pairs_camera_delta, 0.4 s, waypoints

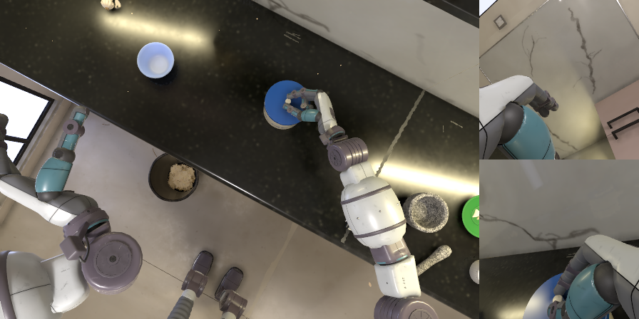R 162 -182 1035, -77 -24 58, 37 -93 10, 3, tips 23 42 154, 24 75 155, 9 56 79. L -313 -61 502, -4 -99 12, 99 -5 -10, 119, tips 21 13 152, 30 -130 154, 6 -130 154. Camera 1158, 0 -6 -100

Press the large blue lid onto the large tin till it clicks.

R: position x=+0 y=+2 z=+15 grip=-3 thumb thumb_x=+2 thumb_y=+10 thumb_z=-3 index index_x=+1 index_y=-9 index_z=-3 middle middle_x=+0 middle_y=+0 middle_z=+0 | L: position x=+0 y=+0 z=+0
